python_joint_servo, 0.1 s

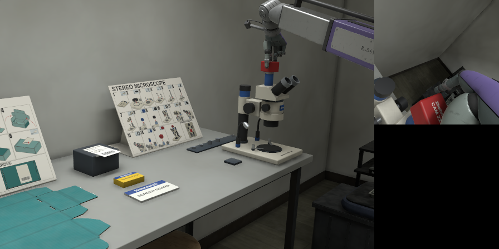R joints 30 103 206 -29 -79 51, 657 -446 369, -1 0 -100, 14 -99 0, 81, tips 15 0 122, 24 95 122, 7 95 123, -9 31 78, -18 32 70. Torso joints 700. Base. Camera 62 1126 530, 51 -83 -24, -85 -53 3
arm.servo_j([0.530, 1.793, 0.206, -0.504, -1.386, 0.890])
arm.gripper.move(0.081)
arm.move_thumb(0.015, 0.000, 0.122)
arm.move_index(0.024, 0.095, 0.122)
arm.move_middle(0.007, 0.095, 0.123)
arm.move_ring(-0.009, 0.031, 0.078)
arm.move_little(-0.018, 0.032, 0.070)
torso.move(0.700)
base.move(0.000, 0.000, 0.000)

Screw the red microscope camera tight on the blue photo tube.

arm.servo_j([0.607, 1.801, 0.179, -0.205, -1.185, 0.335])
arm.move_index(0.024, 0.094, 0.122)
arm.move_middle(0.007, 0.096, 0.123)
arm.move_ring(-0.009, 0.031, 0.077)
